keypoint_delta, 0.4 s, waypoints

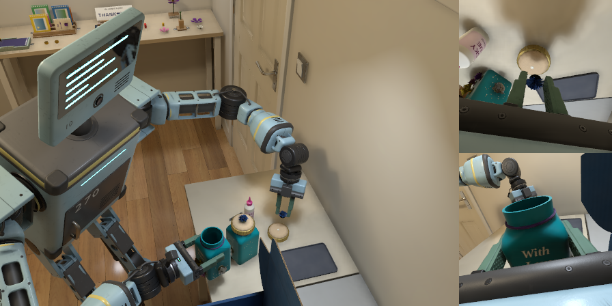R -45 976 715, 83 1 56, 56 0 -83, 80. L 189 1049 912, -11 94 -31, 95 0 -31, 27. Base. Camera 1139, 0 65 76, 100 -1 0

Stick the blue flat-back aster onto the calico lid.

R500500500506500492494500509 L498506507494499500503499499 B500500500
